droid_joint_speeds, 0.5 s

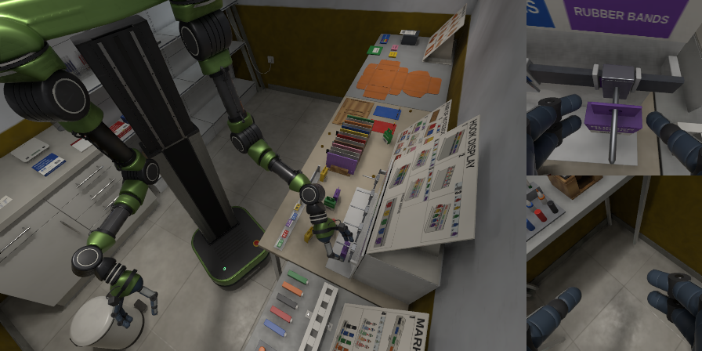R joints 46 -17 114 52 -85 50, 430 -400 195, 60 -22 -77, -34 -94 0, 64, tips 0 -41 145, 12 40 146, -12 40 146. L joints 6 8 75 45 -41 65, 680 262 133, 65 27 -71, 38 -93 -1, 63, tips 0 40 145, 12 -40 146, -12 -40 147. Torso joints 811. Base. Camera 829 -101 996, -55 32 -77, 61 78 -12

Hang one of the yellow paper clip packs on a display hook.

[0.00, 0.00, 0.00, 0.00, 0.00, 0.00, 0.49, 0.000, 0.000, 0.000, 0.000, 0.000, 0.000, 0.000, 0.000, 0.000, -0.04, -0.36, 0.57, -0.19, -0.15, 0.27, 0.50, 0.000, 0.000, 0.000, 0.000, 0.000, 0.000, 0.000, 0.000, 0.000, 0.000, 0.000, 0.000, 0.000]
